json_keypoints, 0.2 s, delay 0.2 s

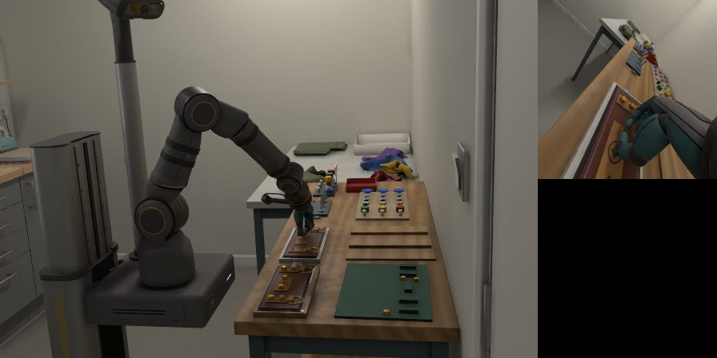R 352 289 23, 0 0 -100, 26 97 0, 3, tips 15 27 90, 15 49 92, 5 37 57. Base. Camera 585 -1309 546, -19 96 -22, 98 19 -6
{"arm": {"points": [351.5, 288.7, 142.9, 348.9, 277.8, 22.9, 354.8, 300.1, 23.0], "thumb": [14.7, 27.2, 90.4], "index": [15.2, 48.8, 91.8], "middle": [5.3, 36.9, 57.2]}, "base": [0.0, 0.0, 0.000]}

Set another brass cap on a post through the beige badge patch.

{"arm": {"points": [351.1, 287.2, 140.2, 348.9, 277.8, 20.2, 354.0, 297.2, 20.2], "thumb": [15.4, 29.9, 89.8], "index": [15.5, 46.5, 90.9], "middle": [5.2, 36.9, 57.1]}, "base": [-0.1, 0.0, 0.000]}
